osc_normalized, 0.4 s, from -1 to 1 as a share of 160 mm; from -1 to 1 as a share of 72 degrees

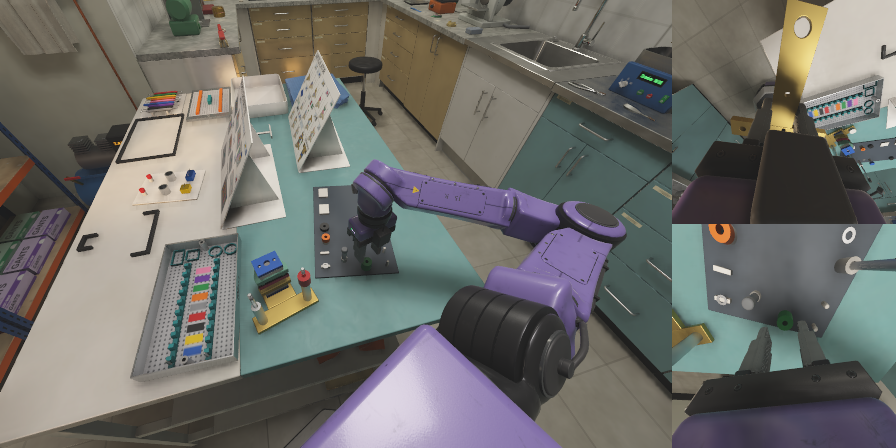R 347 -348 74, 1 0 -100, -17 -99 0, 39. L 522 319 316, 0 0 -100, 51 -86 0, 34. Base. Head -40 49. Camera 111 -50 600, 51 -42 -75, -64 -77 0

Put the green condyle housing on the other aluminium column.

[0.000, -0.003, -0.263, 0.000, 0.000, 0.000, 0.18, 0.000, 0.000, 0.000, 0.000, 0.000, 0.000, 0.46, 0.000, 0.000, 0.000, 0.000, 0.000]
